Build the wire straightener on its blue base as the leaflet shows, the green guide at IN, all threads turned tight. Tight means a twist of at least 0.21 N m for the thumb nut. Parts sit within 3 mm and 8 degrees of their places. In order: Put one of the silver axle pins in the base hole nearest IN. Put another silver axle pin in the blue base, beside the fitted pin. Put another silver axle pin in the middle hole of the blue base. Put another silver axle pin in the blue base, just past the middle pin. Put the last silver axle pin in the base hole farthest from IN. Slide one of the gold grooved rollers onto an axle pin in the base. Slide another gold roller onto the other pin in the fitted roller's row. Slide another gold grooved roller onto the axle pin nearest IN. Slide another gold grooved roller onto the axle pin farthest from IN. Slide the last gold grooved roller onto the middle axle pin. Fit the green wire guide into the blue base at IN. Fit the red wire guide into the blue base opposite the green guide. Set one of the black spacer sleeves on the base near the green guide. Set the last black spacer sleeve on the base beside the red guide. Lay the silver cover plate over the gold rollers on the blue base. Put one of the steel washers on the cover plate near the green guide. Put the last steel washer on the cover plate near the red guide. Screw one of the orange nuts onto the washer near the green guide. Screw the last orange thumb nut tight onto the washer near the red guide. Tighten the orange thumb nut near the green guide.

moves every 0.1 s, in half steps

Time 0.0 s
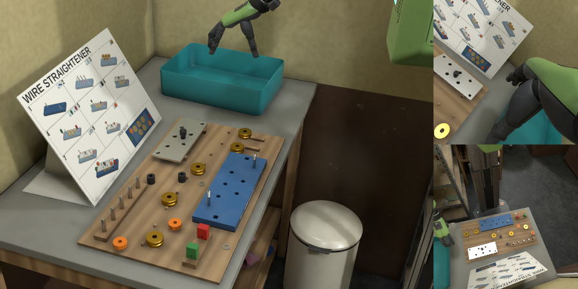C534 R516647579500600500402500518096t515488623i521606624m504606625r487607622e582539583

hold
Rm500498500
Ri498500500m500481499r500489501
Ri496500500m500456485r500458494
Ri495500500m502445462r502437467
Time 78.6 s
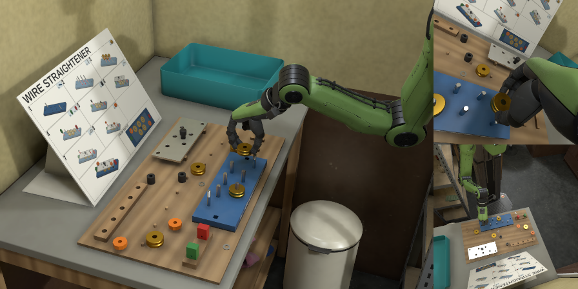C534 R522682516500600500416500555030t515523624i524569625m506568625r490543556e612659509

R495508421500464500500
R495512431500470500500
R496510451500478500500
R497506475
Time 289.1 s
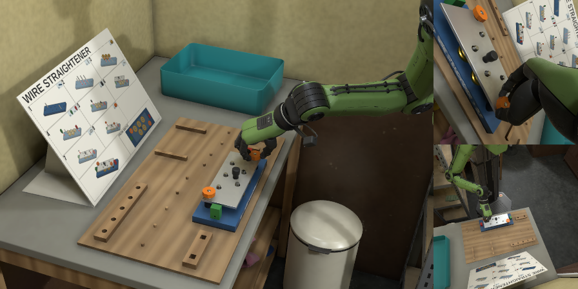C534 R528687516500592539400500501020t515527624i523561625m504562625r490540559e621647526

R500500506485534500500
R500500506485536500500i498482493r500501499
R502500507486536503500
R502500507486536503500
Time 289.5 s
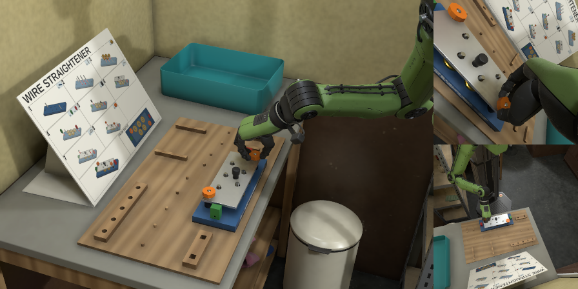C534 R528687516507596528403500524019t512527624i523560625m504563625r490542557e617649524

R503500508486536503500m501481491r500501499
R503500508485536505500
R503500508486536508500
R504500506487534506500
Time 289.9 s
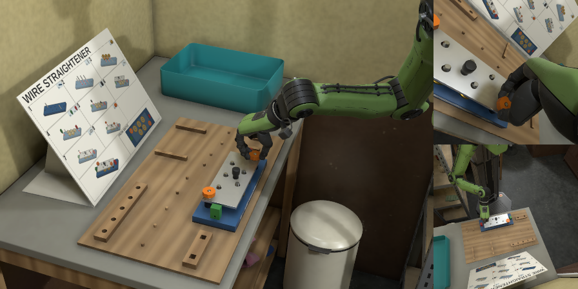C534 R528687517508598516412499547019t511527624i524559625m505563625r490543556e615650524

R505500504492522503500t509535485
hold
hold
hold
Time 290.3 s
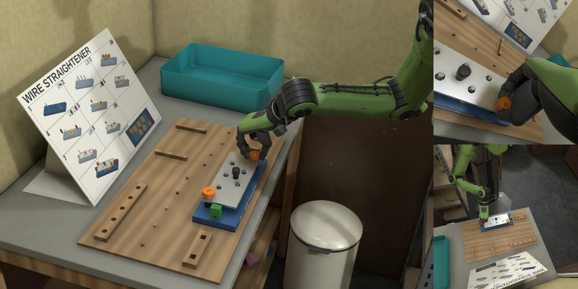C534 R528687517507599512416500554019t511527624i524559625m505563625r490543556e615650524

R507500505494516504500
R508500507488532508500
R508500507486538509500t510535485
R508500507485536511500
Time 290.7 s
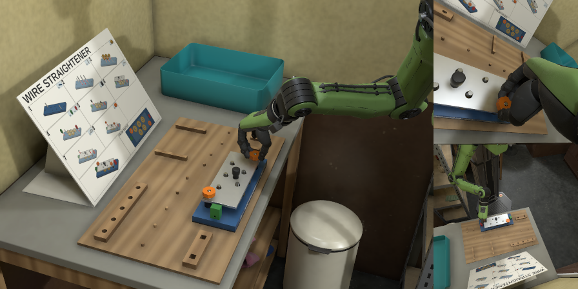C534 R528687517503600504425500567019t511528624i524559625m505563625r490543556e615650524

R509500506486534514500
R509500506485532516500
R509500504484530519500t507534485i496482492
R509500504486526520500
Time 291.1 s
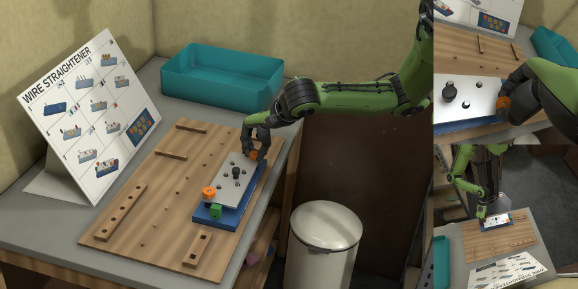C534 R528687518492600494442500581019t515528624i524560626m504562624r490543556e617648526

R508500501490516513500
R506500500495508507500
hold
hold
